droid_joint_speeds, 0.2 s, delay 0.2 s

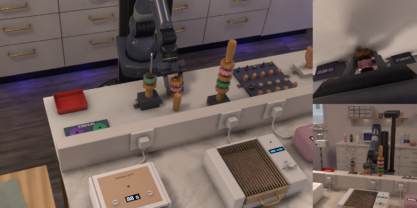R joints -7 15 113 -1 12 1, 512 56 20, 64 7 -77, -13 99 -1, 51. Torso joints 288. Camera 1756 -375 1138, -71 20 -68, 21 97 7

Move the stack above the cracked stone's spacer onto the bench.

[0.01, 0.01, 0.00, 0.03, -0.02, -0.03, 0.35, 0.000]
